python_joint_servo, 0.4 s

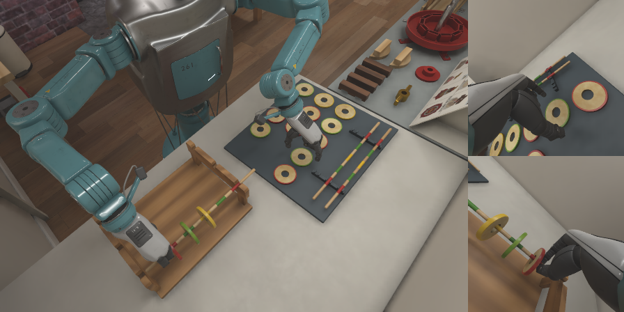R joints 113 61 -91 75 87 -60 8, 660 -426 105, 0 0 -100, 99 12 0, 0, tips 16 37 124, 16 56 125, 6 44 67. L joints 116 9 -106 80 65 -78 94, 644 36 47, 0 0 -100, -95 -31 -1, 52, tips 15 -1 124, 15 -93 126, 6 -43 74. Torso joints 169. Base. Camera 921 -379 742, -47 30 -83, 62 78 -7
right.servo_j([1.965, 1.067, -1.584, 1.306, 1.520, -1.041, 0.135])
right.gripper.move(0.000)
right.move_thumb(0.016, 0.037, 0.124)
right.move_index(0.016, 0.056, 0.125)
right.move_middle(0.006, 0.044, 0.067)
left.servo_j([2.017, 0.162, -1.845, 1.404, 1.127, -1.369, 1.648])
left.gripper.move(0.052)
left.move_thumb(0.015, -0.001, 0.124)
left.move_index(0.015, -0.093, 0.126)
left.move_middle(0.006, -0.043, 0.074)
torso.move(0.169)
base.move(0.000, 0.000, 0.000)

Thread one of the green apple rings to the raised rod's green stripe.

right.servo_j([1.967, 1.067, -1.584, 1.306, 1.520, -1.043, 0.136])
right.move_thumb(0.016, 0.042, 0.123)
right.move_index(0.017, 0.051, 0.124)
left.servo_j([1.983, 0.156, -1.869, 1.400, 1.097, -1.344, 1.674])
